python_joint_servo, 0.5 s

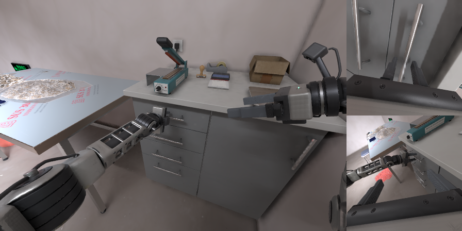R joints 1 45 59 144 -86 95 11, 322 -317 991, 80 41 -43, 40 -91 -11, 110. L joints 70 -19 -78 31 -130 18 107, 642 -235 792, 65 -64 -41, 29 -28 91, 35. Torso joints 254. Camera 122 -37 1149, 77 -35 -53, -41 -91 0
right.servo_j([0.026, 0.786, 1.031, 2.508, -1.495, 1.662, 0.186])
right.gripper.move(0.110)
left.servo_j([1.226, -0.336, -1.362, 0.541, -2.274, 0.312, 1.860])
left.gripper.move(0.035)
torso.move(0.254)

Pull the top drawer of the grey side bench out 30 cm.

left.servo_j([1.227, -0.339, -1.362, 0.535, -2.269, 0.311, 1.852])
left.gripper.move(0.000)
